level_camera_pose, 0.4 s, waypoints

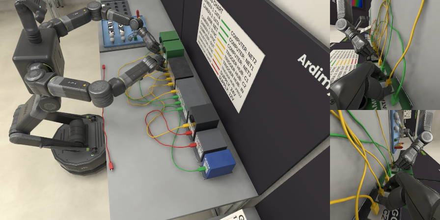R 1 841 1010, 66 70 26, -37 0 93, 6, tips 21 33 123, 16 64 126, 7 45 62, -10 43 56, -22 42 50. L -40 843 1187, 70 71 10, -14 0 99, 7, tips 18 -31 124, 16 -62 126, 7 -45 62, -10 -43 56, -22 -42 51. Base. Camera 1777, 0 78 63, 100 0 0
R500710503566570526463500593006t500500500i500500500m500500500r500500500l500500500 L490711547570571510486500599007t500500500i500500500m500500500r500500500l500500500 B500500500

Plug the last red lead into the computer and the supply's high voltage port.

R490701499570570513481500598010t496496501i500501499m500499506r500497505l500498505 L478702548567571524467500594010t498502500i500498500m500502506r500503504l500500503 B499500500
